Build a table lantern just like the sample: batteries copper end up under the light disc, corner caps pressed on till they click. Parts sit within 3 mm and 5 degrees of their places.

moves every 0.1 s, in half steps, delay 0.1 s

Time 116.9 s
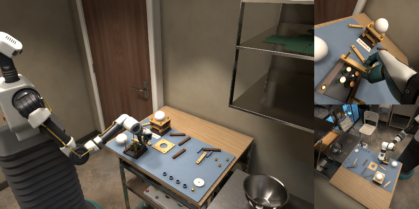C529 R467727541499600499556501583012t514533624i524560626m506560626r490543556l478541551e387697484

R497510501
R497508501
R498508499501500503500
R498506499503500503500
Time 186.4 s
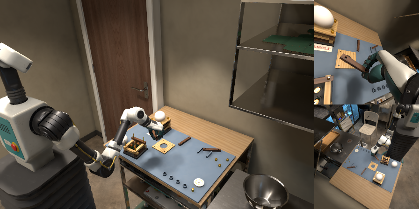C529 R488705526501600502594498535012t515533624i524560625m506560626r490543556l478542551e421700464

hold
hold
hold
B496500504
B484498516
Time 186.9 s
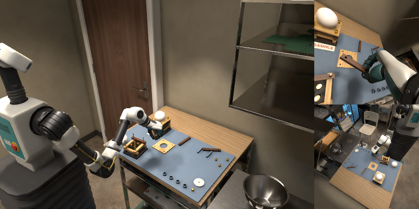C529 R487705526501600502593499538012t515533624i524560625m506560626r490543556l478542551e421700464

B468496531
B456494543
B451493547
B455494542
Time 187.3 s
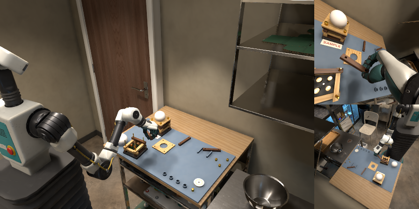C529 R477705526500600502589499545012t515533624i524560625m506560626r490543556l478542551e417701458

B467496531
B484498516
hold
hold
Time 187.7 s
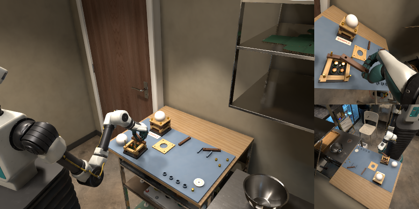C529 R465704522501600503585498553012t515533624i524560625m506560626r490543556l478542551e411700452

hold
hold
hold
hold
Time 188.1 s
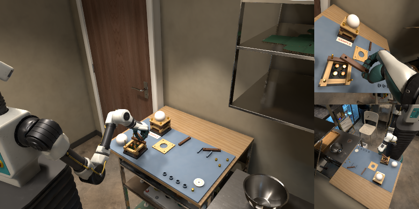C529 R466705525500600502585499553012t515533624i524560625m506560626r490543556l478542551e411700452

hold
hold
R490496502500492500500
R482494501500480500500
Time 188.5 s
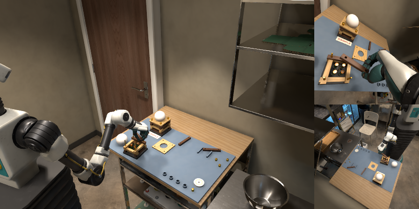C529 R466705524500600502585499553012t515533624i524560625m506560626r490543556l478542551e411700452

R470490500500466500500
R461488500503456499500
R457496503502452501500
R462508503500456500500
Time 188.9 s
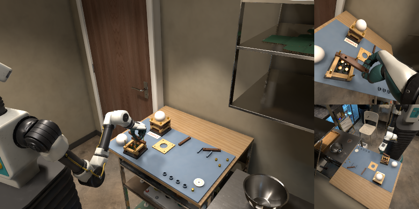C529 R460704524500600503570498572012t515533624i524560625m506560626r490543556l478542551e412701447

R475522502500472500500
R488532501
R496526500
hold
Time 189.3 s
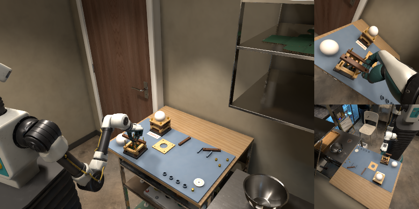C529 R456708525500600502557498582012t515533624i524560625m506560626r490543556l478542551e412702444

hold
hold
hold
R498500499499500497500
R496502500497498497500
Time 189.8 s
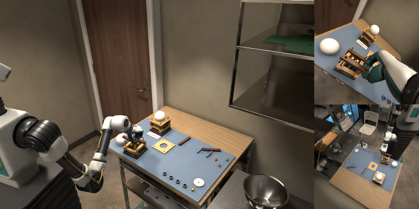C529 R456710525499600503557498582012t515533624i524560625m506560626r490543556l478542551e411703443

R496506500495498496500
R496506500494500493500
R496506498
R496506500
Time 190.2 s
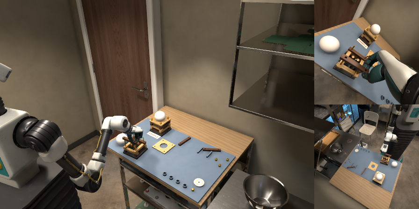C529 R456711525503600500557499582012t515533624i524560625m506560626r490543556l478542551e409703444

R498508499
R498510499
R498510499
R497510501
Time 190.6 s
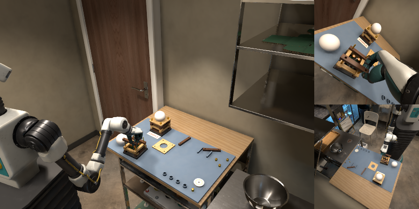C529 R456714524503600499557499582012t515533624i524560625m506560626r490543556l478542551e407704444

R497510501
R496510500
R497510501t502511497
R497510501
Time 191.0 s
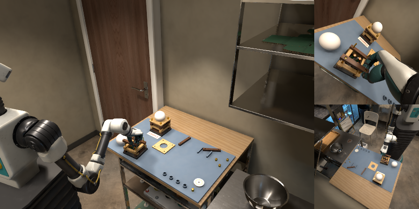C529 R456716525503600499557499582012t515533624i524560625m506560626r490543556l478542551e407704443

R497510501
R496508500
R497508501
R497510501
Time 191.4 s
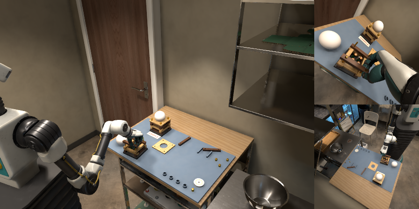C529 R456718525503600499557499582012t515533624i524560625m506560626r490543556l478542551e406704442

R497510501
R497510501
R497510501
R497510501
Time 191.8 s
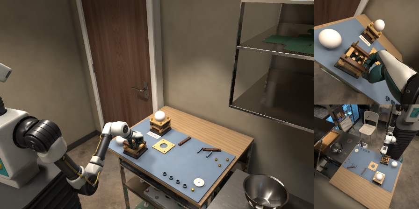C529 R456721525503600499557499582012t515533624i524560625m506560626r490543556l478542551e405705441

R497510501
R498508499501500503500
R498508499503500503500
R498506499503500503500
